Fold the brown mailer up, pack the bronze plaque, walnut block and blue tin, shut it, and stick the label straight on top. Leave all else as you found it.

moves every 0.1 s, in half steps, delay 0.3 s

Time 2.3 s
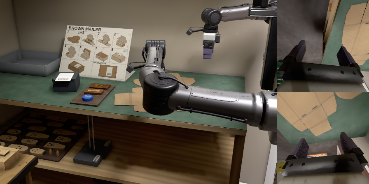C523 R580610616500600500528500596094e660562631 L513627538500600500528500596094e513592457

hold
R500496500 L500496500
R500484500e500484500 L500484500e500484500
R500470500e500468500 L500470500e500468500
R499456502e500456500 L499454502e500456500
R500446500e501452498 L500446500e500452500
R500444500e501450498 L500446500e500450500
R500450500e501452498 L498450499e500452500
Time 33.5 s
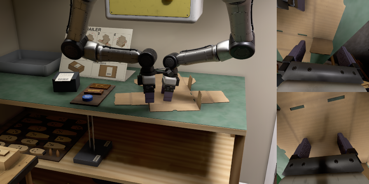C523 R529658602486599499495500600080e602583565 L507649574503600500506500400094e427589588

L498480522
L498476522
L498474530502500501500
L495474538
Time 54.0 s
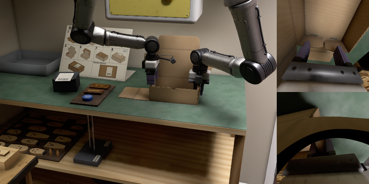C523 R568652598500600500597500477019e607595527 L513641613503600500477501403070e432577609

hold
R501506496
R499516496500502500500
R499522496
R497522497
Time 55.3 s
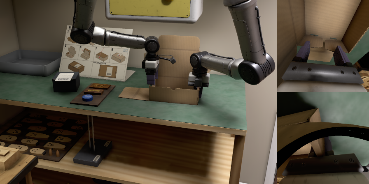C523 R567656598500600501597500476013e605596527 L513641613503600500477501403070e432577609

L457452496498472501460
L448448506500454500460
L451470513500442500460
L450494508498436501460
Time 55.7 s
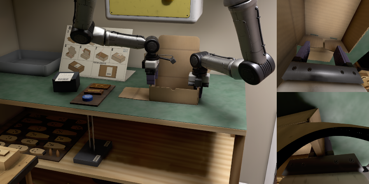C523 R567656598500600501597500476013e605596527 L511639612502600500483500401072e428576608

L443502511499436502460
L442508513499436502460
L440514514499434502460
L438522513499434502465
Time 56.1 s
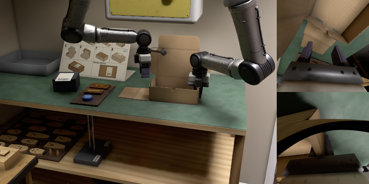C523 R567656598500600501597500476013e605596527 L502633615502600500517500402053e420575605

L434532514499436502500
L431546516500436500500
L429556515500436500500
L430558513499438502500
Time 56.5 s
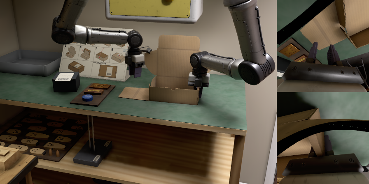C523 R567656598500600501597500476013e605596527 L490636618501600500560500420032e411574599

L436554513499446502500e478498475
L455538510500462500500
L477520506500480500500
L492506500
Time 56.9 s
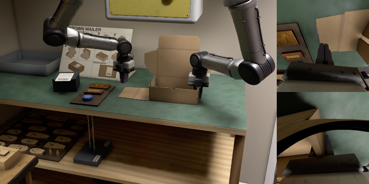C523 R567656598500600501597500476013e605596527 L476646621500600500589500454000e404574591

L498502499
hold
hold
L499520498
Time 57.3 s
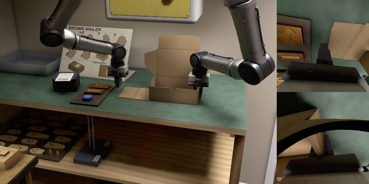C523 R567656598500600501597500476013e605596527 L470652623500600500596500471000e402574589

L501538496500502500500
L502540494
L503528497
L505514497
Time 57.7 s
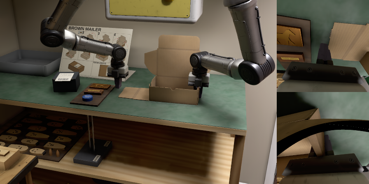C523 R567656598500600501597500476013e605596527 L470655622500600500596500471000e404576588

L512506495
L514500496
L511500497
L507500498
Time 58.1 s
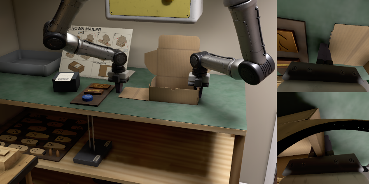C523 R567656598500600501597500476013e605596527 L471659622500600500595500470000e406577588

hold
L507492498507502496500
L507484498516502494500
L509478496525500493500
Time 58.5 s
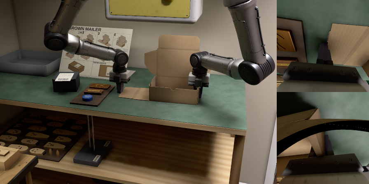C523 R567656598500600501597500476013e605596527 L472659622499600500596501471000e407578588

L509480496529500487500
L511478497530502482500
L512476495527500477500
L516474494518490472500
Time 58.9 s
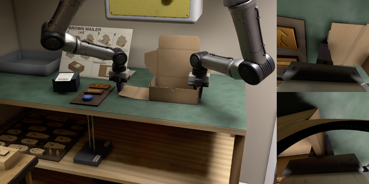C523 R567656598500600501597500476013e605596527 L473656622502599513596501471000e404577585

L517474492509482469500
L519470493500484465500
L519468493495492461500
L521468493493498460500
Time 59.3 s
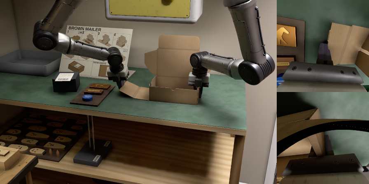C523 R567656598500600501597500476013e605596527 L474651622517594529596490475000e398576579

L523468492493500460500e476470505
L523468492493500460500
L523468492491500460500
L528472489486506463500
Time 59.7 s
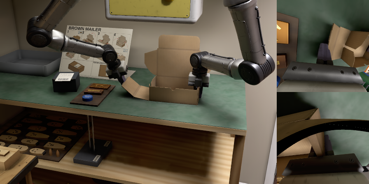C523 R567656598500600501597500476013e605596527 L478645621539588527592465481000e393572576

L530476490480512467540
L523484494481516474540
L514490496485516481540e505458568
L507492496485516485540e508466559
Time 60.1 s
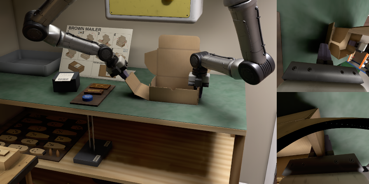C523 R567656598500600501597500476013e605596527 L484638618564576516577439483000e389564582

L514498496484516485540e512492532
L523506492482516482540e518526501
L530508490483514480540
L521506493489508487540
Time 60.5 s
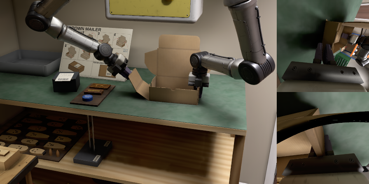C523 R567656598500600501597500476013e605596527 L486637618572569502568429482014e390558592

L507502498495502495540
L500500500500500500534
hold
hold
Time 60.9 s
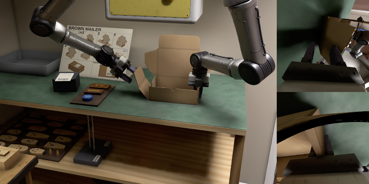C523 R567656598500600501597500476013e605596527 L491638617579561490559421484050e394563591

hold
hold
L507500496497502497500
L539500488490510491500
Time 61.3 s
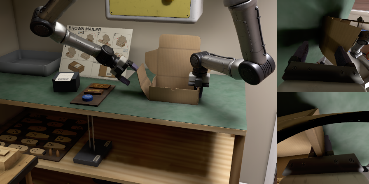C523 R567656598500600501597500476013e605596527 L491638617578561490560421484079e394564591

L568500480485516485500
L583502480489512488500
L581506479494504492500
L581504479498500493500
L570504481499500498493e546522521
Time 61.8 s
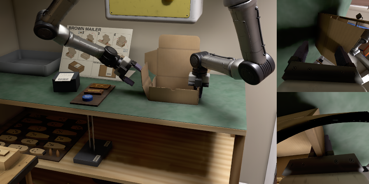C523 R567656598500600501597500476013e605596527 L500638614581555480553416486079e401571592

L545506488504500516500e534490549
L521510493508500531489
L509512496510500538500
L507514496509502540484
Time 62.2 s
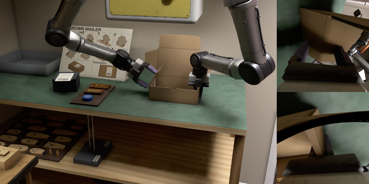C523 R568656598500600501597500476013e605596527 L514638611583551479550414487079e409575594

L503518497509500542500
L505518497509500540494
L502520499509500540500
L502520499507500540492
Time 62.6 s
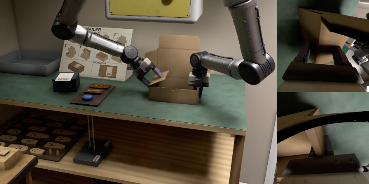C523 R567656598500600501597500476013e605596527 L517640610568571482568429482064e414570605

L501524498507500540500
L501526498509500540495
L499528498509502540500
L496532499507502540500
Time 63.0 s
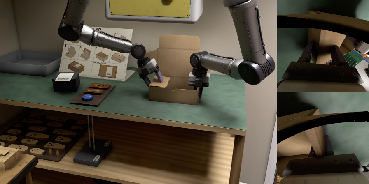C523 R567656598500600501597500476013e605596527 L517643610546588489586453478051e421573607

L485538500507500540500
L474534503507500535500
L472520502505500526500
L479510502504500516460
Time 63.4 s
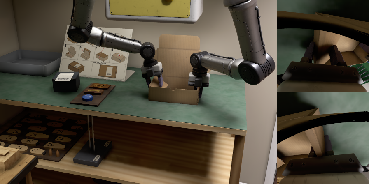C523 R567656598500600501597500476013e605596527 L517649610516599496595484475047e434577610

L487504501
hold
hold
hold
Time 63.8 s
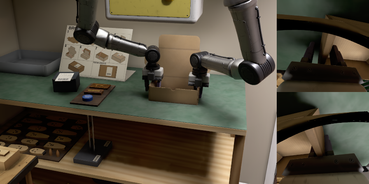C523 R567656598500600501597500476013e605596527 L513652611501600500597499475047e436577610

hold
hold
hold
hold
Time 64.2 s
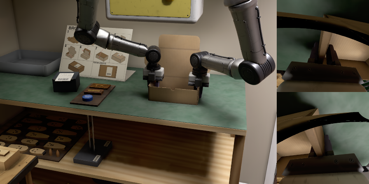C523 R567656598500600501597500476013e605596527 L514652611502600500597498476024e437578610

hold
L499500498500500500500
L499500498500500500497
L499500498500500500497
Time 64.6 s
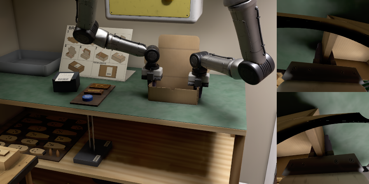C523 R567656599500600501597500476013e605596527 L513652611500600500597500476009e436577610

L499500498500500500497
L501500498500500500504
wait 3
L499502498
L499510498500502500500
L499520498
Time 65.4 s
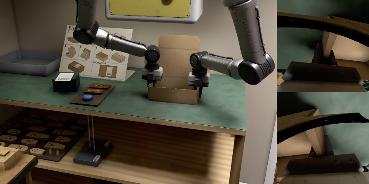C523 R567656599500600501597500476013e605596527 L513652611500600500597500476013e436577610

L501522498500502500500
L500520500
L500518500
L498522499
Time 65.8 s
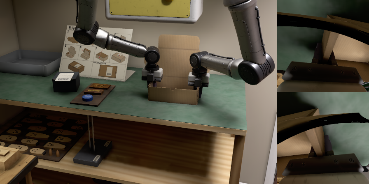C523 R567656599500600501597500476013e605596527 L513654611500600500597500475013e436578610

hold
hold
L496522499
hold
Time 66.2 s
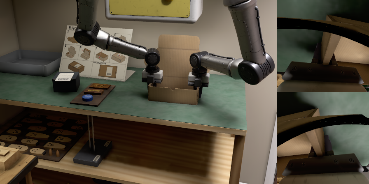C523 R567656599500600501597500476013e605596527 L513656611500600500597500475014e437578609

hold
hold
R504518493498500499513 L496518499499500502513
R506514493 L496516499
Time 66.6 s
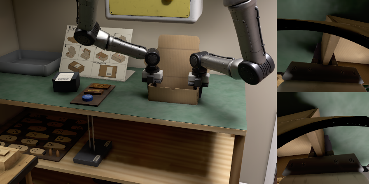C523 R567656599500600501597500476013e605596527 L513656611501600501597500475014e437579609

R504510493 L496510499
R504506493 L498506499
R504498495 L498498499
R504484493 L498484499
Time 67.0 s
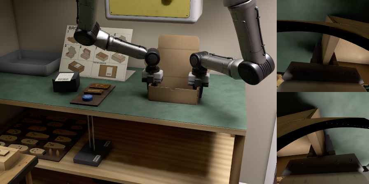C523 R567656599500600501597500476023e605596527 L513655611500600501597500475022e437579609

R502444494 L498442499
R499404496502500501474 L498400501500502500540e477462529
R506394493501494502500 L488388505500508500540e469452535
R516412488503486503500 L472404504500518500540
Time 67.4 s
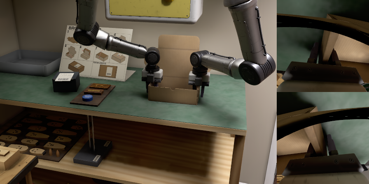C523 R568653597500600500597500476026e606596527 L513653611500600500597500475027e436578609

R520444489509468505500 L451442503498536499540
R519472491512450508500 L434476504498554501537
R521490492514442508500 L421500507499564502500
R524494490516440511500 L417504507500566500500
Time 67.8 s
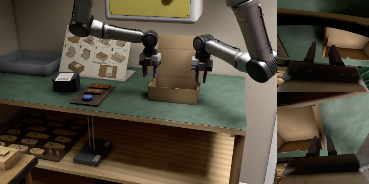C523 R569634596499600502598502483018e612593526 L509632612500600501594500467043e430570615

R524496488516440511500 L416506509500564500500
R527496487516440511500 L418508512500564500500e439448495
R527498487516442509500 L416510516500564500500
R529498487516442511500 L412514523500564500500
